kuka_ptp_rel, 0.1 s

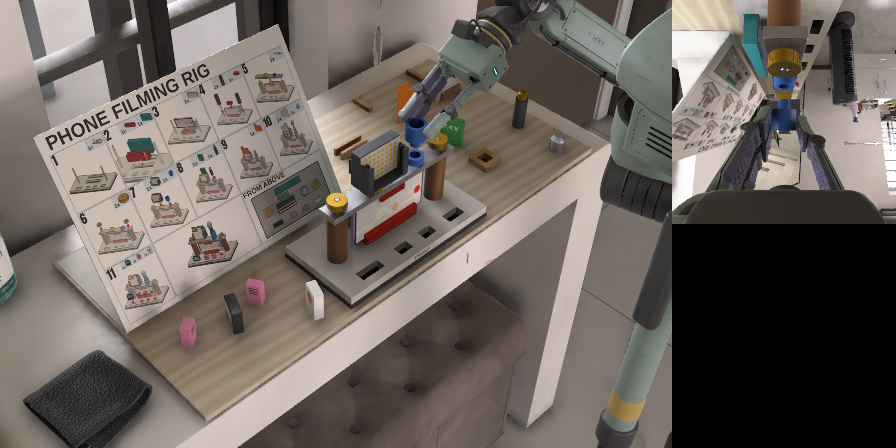R joints 73 68 -61 133 -55 74 -31, 542 114 200, -3 87 -49, -100 -3 0, 30. Torso joints 612. Base. Camera -235 953 1039, 56 -48 -68, -65 -76 0

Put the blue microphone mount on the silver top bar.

PTP_REL {A1 0.03, A2 -0.08, A3 -0.12, A4 -0.02, A5 -0.09, A6 0.02, A7 -0.08}
GRIP(21.4)
